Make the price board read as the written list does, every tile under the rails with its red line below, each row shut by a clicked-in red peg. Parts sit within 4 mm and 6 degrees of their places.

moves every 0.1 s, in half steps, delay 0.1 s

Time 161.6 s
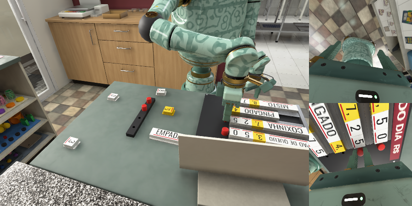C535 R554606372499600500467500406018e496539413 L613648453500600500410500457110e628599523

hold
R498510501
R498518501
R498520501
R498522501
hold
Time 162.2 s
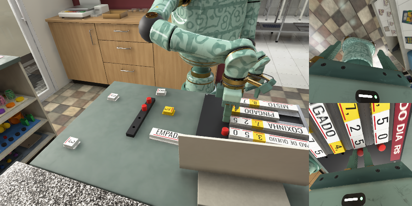C535 R554607372500600499466499406018e496540413 L613647453500600500410500457110e628599523

R498514501
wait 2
R498506501
R498498501
hold
R499496503
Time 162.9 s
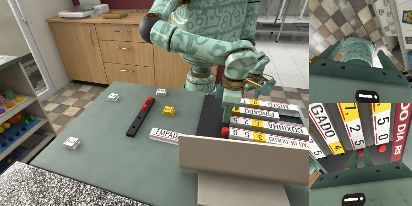C535 R554608372499600500467500406018e496540413 L613648453500600501410500457110e628599523

hold
hold
R499496503500500500520
hold
hold
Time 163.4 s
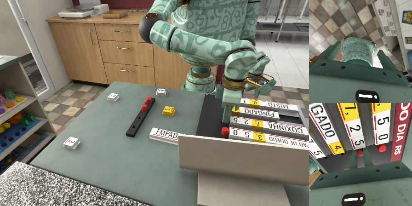C535 R554608372499600500466499406024e496540413 L613648452500600501410500457110e628599523

R500500500
hold
hold
hold
R500478500
